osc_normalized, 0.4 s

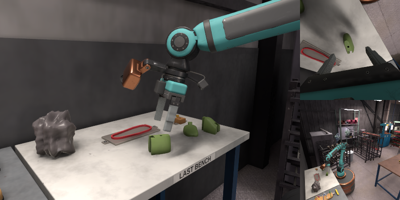R 309 330 97, 4 26 -97, -99 17 0, 93. Camera -236 592 287, 91 -37 -20, -38 -93 -1

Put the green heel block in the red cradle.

[0.017, -0.008, -0.136, 0.000, 0.001, 0.070, -0.69]
